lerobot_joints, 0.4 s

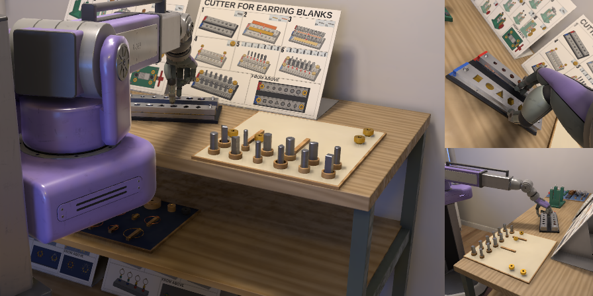R joints -32 83 160 8 -47 -10, 655 426 68, -3 1 -100, 77 64 -2, 44, tips 15 18 122, 24 76 123, 6 77 123, -9 32 79, -18 32 70. Torso joints 702. Base. Camera -544 -895 626, 67 64 -37, 69 -72 1
{"j1.pos": -32.4, "j2.pos": 82.7, "j3.pos": 159.5, "j4.pos": 7.9, "j5.pos": -47.5, "j6.pos": -10.4, "grip.pos": 47, "thumb_x.pos": 14.9, "thumb_y.pos": 18.2, "thumb_z.pos": 122.1, "index_x.pos": 23.6, "index_y.pos": 76.4, "index_z.pos": 123.4, "middle_x.pos": 5.9, "middle_y.pos": 77.1, "middle_z.pos": 122.7, "ring_x.pos": -8.9, "ring_y.pos": 31.8, "ring_z.pos": 78.6, "little_x.pos": -18.3, "little_y.pos": 32.3, "little_z.pos": 70.3, "t1.pos": 702.2, "forward.pos": 0.0, "left.pos": 0.0, "turn_left.pos": 0.0}

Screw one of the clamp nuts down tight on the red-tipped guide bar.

{"j1.pos": -22.0, "j2.pos": 82.5, "j3.pos": 152.2, "j4.pos": 16.8, "j5.pos": -49.3, "j6.pos": -26.2, "grip.pos": 47, "thumb_x.pos": 14.9, "thumb_y.pos": 17.9, "thumb_z.pos": 122.1, "index_x.pos": 23.6, "index_y.pos": 76.2, "index_z.pos": 123.4, "middle_x.pos": 5.9, "middle_y.pos": 77.2, "middle_z.pos": 122.6, "ring_x.pos": -8.9, "ring_y.pos": 31.7, "ring_z.pos": 77.9, "little_x.pos": -17.9, "little_y.pos": 31.9, "little_z.pos": 70.6, "t1.pos": 702.2, "forward.pos": 0.0, "left.pos": 0.0, "turn_left.pos": 0.0}
